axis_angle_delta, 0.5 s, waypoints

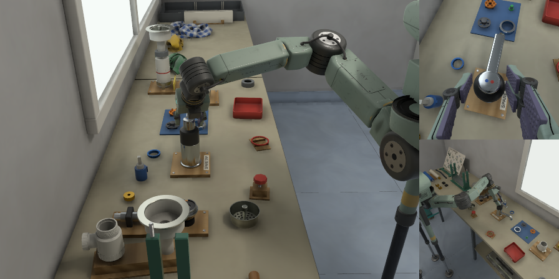R 690 -385 167, 6 -62 -78, -100 -10 0, 52. Base. Camera 753 729 738, -10 -86 -50, -99 12 -2

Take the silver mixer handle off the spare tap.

position: 0.0 0.0 0.0; rotation: 0.39 0.24 0.89 0.1; gripper: 2.1
